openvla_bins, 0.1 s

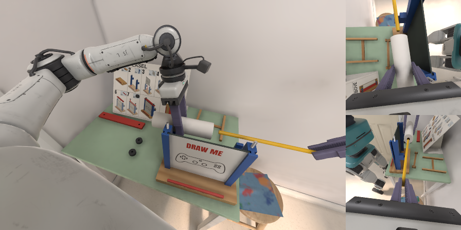R 403 104 366, -70 43 56, 27 -57 78, 11. L 31 37 449, 17 82 54, -27 57 -78, 55. Base. Camera 543, 0 -71 -70

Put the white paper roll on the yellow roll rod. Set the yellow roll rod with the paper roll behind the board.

125 127 129 128 128 128 1 128 128 128 128 128 128 97 128 128 128
